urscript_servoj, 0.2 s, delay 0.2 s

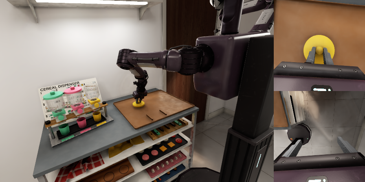R joints 7 144 -8 102 -78 52 97, 362 -469 1210, 0 0 -100, 7 -100 0, 110. L joints 95 40 -124 90 -42 -16 -41, 599 218 846, 42 0 -91, 0 -100 0, 22. Torso joints 745. Base. Camera -354 678 1355, 84 -40 -36, -45 -89 -8
servoj([0.1269, 2.5053, -0.1324, 1.7870, -1.3590, 0.9095, 1.6950]) # right
rq_move(0) # right
servoj([1.6552, 0.6906, -2.1682, 1.5745, -0.7371, -0.2717, -0.7236]) # left
rq_move(204) # left
set_torso([0.745])
set_base([0.000, 0.000, 0.0000])

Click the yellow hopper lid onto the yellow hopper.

servoj([1.8518, 0.7685, -2.1408, 1.6957, -0.9047, -0.1893, -0.6901]) # left
rq_move(255) # left
set_base([0.000, 0.000, -0.0004])
